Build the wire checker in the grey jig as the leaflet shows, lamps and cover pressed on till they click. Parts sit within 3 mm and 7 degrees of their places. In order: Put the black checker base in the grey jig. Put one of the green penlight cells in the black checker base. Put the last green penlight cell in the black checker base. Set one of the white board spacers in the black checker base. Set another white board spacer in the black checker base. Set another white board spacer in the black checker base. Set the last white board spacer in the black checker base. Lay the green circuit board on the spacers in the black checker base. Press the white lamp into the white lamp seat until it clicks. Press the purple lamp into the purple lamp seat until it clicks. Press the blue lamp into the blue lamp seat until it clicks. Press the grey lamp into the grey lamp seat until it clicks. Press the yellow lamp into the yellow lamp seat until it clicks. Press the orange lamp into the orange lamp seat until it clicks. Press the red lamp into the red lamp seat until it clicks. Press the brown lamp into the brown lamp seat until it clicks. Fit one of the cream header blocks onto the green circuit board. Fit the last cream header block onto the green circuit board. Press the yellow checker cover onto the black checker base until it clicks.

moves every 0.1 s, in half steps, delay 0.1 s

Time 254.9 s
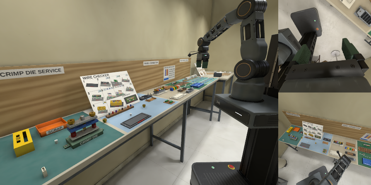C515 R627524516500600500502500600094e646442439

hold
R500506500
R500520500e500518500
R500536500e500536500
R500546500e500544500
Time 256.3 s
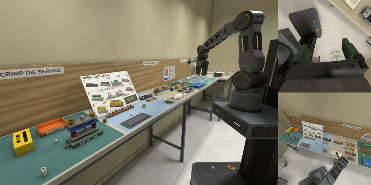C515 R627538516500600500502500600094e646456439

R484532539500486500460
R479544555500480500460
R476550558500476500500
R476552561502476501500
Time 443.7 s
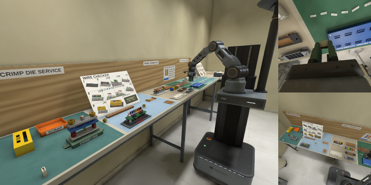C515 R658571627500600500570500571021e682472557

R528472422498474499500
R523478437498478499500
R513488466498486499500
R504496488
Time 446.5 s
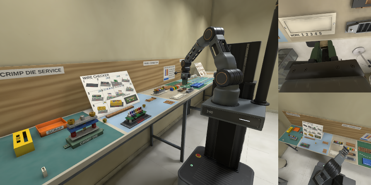C515 R602566545500600500560500580021e620465479

B573499494
B573499494
B573500495
B573500495
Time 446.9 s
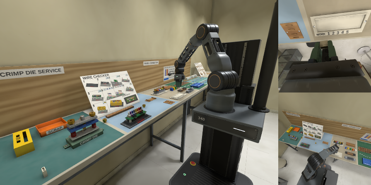C515 R580566523500600500561500579021e597465457

B573500494
B572499493
B571499494
B569500495
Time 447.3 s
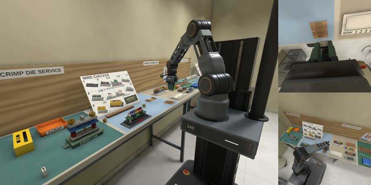C515 R558566502500600500563500578021e574465435

B568500496
B566500494
B564500494
B561500495
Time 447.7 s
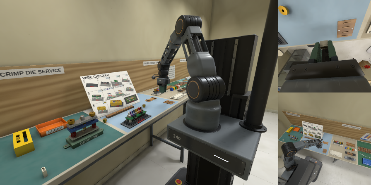C515 R537566483500600500564500577021e552465416

B558500495
B555500495
B552500495
B548499495
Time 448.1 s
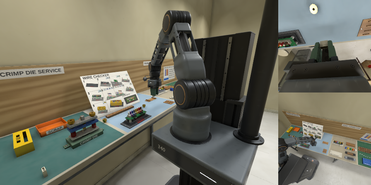C515 R520566467500600500565500576021e534465400

B544500496
B540500498
B536500498
B532500497
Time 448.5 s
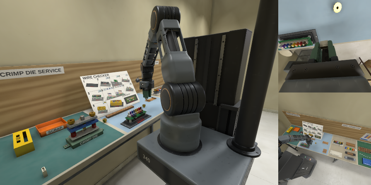C515 R507566456500600500566500575021e520465389

B528500498
B523500498
B518500498
B513500498
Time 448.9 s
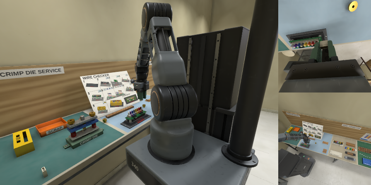C515 R499566450500600500566500575021e512465382

B509500499
hold
hold
hold
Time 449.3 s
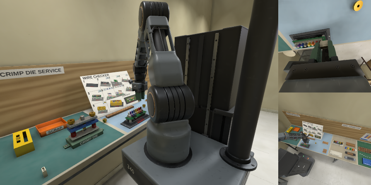C515 R498566448500600500566500575021e510465381

hold
hold
hold
R503496473
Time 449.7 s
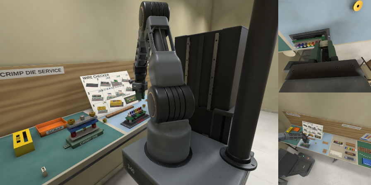C515 R498566448500600500566500575021e510465381

R504494444500502500500
R504490432
R505494434500502500500
R503504454
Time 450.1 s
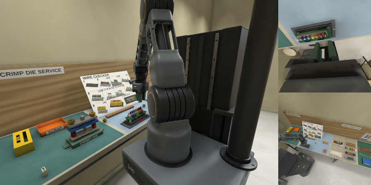C515 R499564435500600501567500574021e512460370

R502514475
R501514492
R499510497
hold
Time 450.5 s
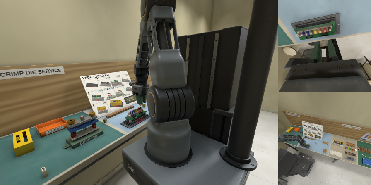C515 R499567432500600500568500574021e512460369

R499502502
hold
hold
hold
R501520498
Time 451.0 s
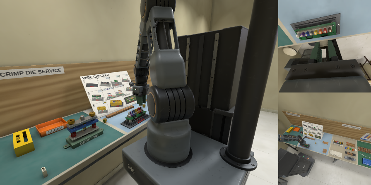C515 R499567432500600500568500574021e512460370

R501540498
R500546500502502501500
R502540501
R503532499
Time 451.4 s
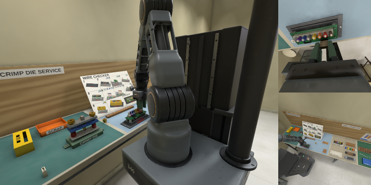C515 R499576432499600501568500573021e511462375

R501526498
R498518499
R500512500
R500506500
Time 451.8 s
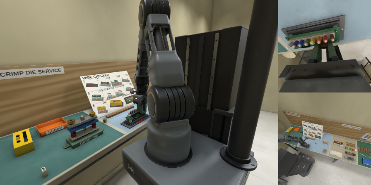C515 R499580432499600501568500573021e510463378

R500506500500500500510
R500506500500500500509
hold
hold
